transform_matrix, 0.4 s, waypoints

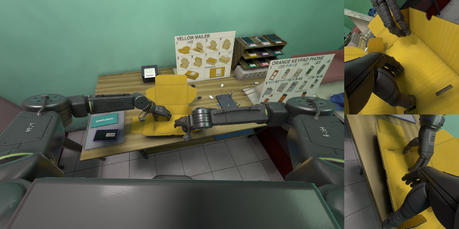R 371 -50 60, -13 -13 -98, 71 69 -18, 81, tips 13 -11 103, 18 89 104, 3 89 105, -10 90 103, -23 87 86. L 466 64 14, 0 -1 -100, -11 99 -1, 55, tips 13 -6 104, 18 -74 105, 3 -74 105, -10 -74 102, -23 -75 92. Base. Head 1 57. Camera 122 1 608, 54 1 -84, 1 -100 0
right matrix: -0.698 0.705 -0.125 0.371 0.716 0.687 -0.126 -0.050 -0.003 -0.178 -0.984 0.060; gripper: 0.081; thumb: 0.013 -0.011 0.103; index: 0.018 0.089 0.104; middle: 0.003 0.089 0.105; ring: -0.010 0.090 0.103; little: -0.023 0.087 0.086
left matrix: -0.994 -0.114 0.004 0.466 -0.114 0.993 -0.010 0.064 -0.003 -0.011 -1.000 0.014; gripper: 0.055; thumb: 0.013 -0.006 0.104; index: 0.018 -0.074 0.105; middle: 0.003 -0.074 0.105; ring: -0.010 -0.074 0.102; little: -0.023 -0.075 0.092
base: 0.000 0.000 0.000
head: 0.015 0.997

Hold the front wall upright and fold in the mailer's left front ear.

right matrix: -0.774 0.613 -0.157 0.385 0.633 0.749 -0.197 -0.050 -0.003 -0.252 -0.968 0.032; thumb: 0.013 -0.010 0.103
left matrix: -0.994 -0.114 -0.004 0.465 -0.114 0.994 0.000 0.064 0.004 0.001 -1.000 0.008; gripper: 0.054; thumb: 0.013 -0.007 0.105; index: 0.017 -0.073 0.105; middle: 0.003 -0.075 0.106; ring: -0.010 -0.073 0.102
base: 0.000 0.000 0.001
head: 0.013 0.997
